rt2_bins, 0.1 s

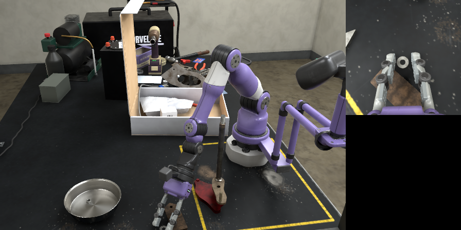R 323 283 17, 45 56 -69, 78 -63 0, 26. Camera 385 883 658, -12 -87 -48, -99 14 0

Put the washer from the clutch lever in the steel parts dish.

0 128 128 128 128 128 128 206
